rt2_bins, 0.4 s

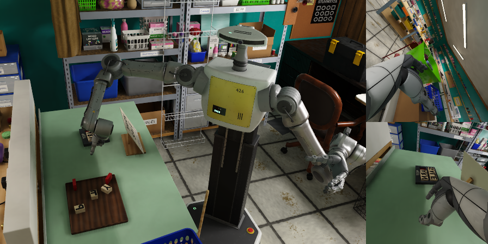R 379 -612 96, 23 -30 -93, -91 -41 -10, 32, tips 13 17 134, 17 84 135, 7 47 80, -11 43 71. L 485 437 468, 74 -67 12, -67 -70 24, 104, tips 9 10 133, 25 -112 135, 6 -113 135, -11 -113 131. Base. Camera 1507 389 1199, -77 -35 -53, -44 90 6

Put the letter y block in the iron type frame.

0 185 187 123 129 145 209 176 128 128 128 128 128 128 128 128 128 128 128 128 128 128 128 128 128 128 0 128 128 128 128 128 128 128 128 128 128 128 128 128 128 128
